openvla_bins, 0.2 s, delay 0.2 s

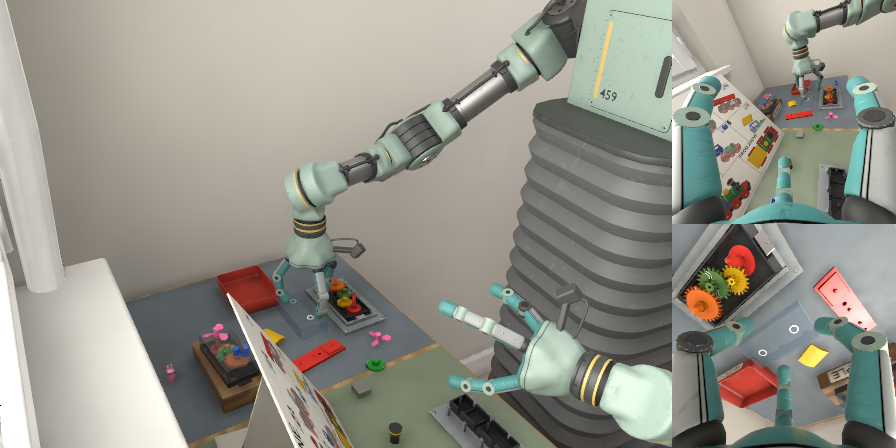R -50 145 1127, -2 88 47, -60 37 -71, 78, tips 0 -47 147, 40 24 146, -41 23 147. L 182 141 786, -75 -26 61, 64 -54 55, 142, tips 0 82 147, 71 -41 147, -71 -41 147. Base. Camera 723, 1 -88 -47

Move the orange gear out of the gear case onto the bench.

139 118 146 128 151 141 141 128 128 128 128 128 128 128 128 128 128 128 128 128 128 128 255 128 128 128 128 128 128 128 128 128 128 128 128
